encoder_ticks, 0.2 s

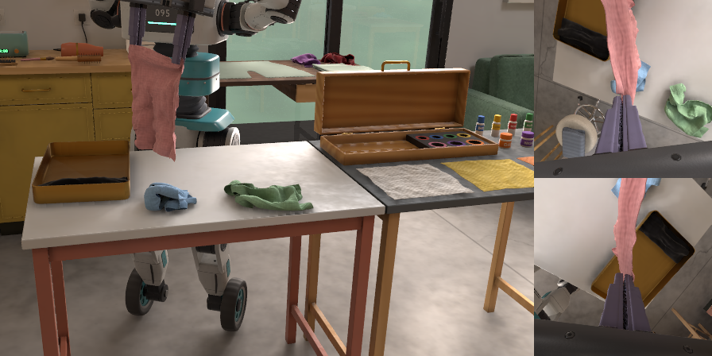R joints 143 -7 -123 73 -36 80 2, 444 43 360, 12 -7 -99, 83 -54 14, 2. L joints 105 38 -76 78 95 -101 -81, 557 212 359, 20 -13 -97, -81 54 -24, 2. Torso joints 387. Base. Camera 1997 783 618, -91 -21 -35, -24 97 3
3671,1967,649,2878,1641,2962,2070,2,3242,2483,1182,2940,3134,895,1128,2,387,0,0,2048

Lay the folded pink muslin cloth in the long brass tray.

3670,1969,648,2880,1641,2963,2068,0,3243,2483,1181,2942,3131,895,1130,4,387,0,0,2034
